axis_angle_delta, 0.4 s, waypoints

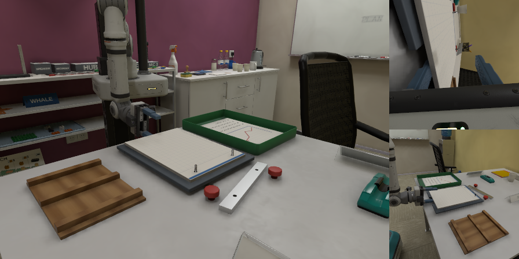R 640 -36 55, 96 27 -11, 10 4 99, 70. Base. Camera 1389 -293 318, -83 45 -32, 47 88 1

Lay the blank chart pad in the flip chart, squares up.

position: -0.4 0.0 -0.6; rotation: -0.21 0.98 0.00 3.0; gripper: 7.0
base: 0.0 0.0 0.0
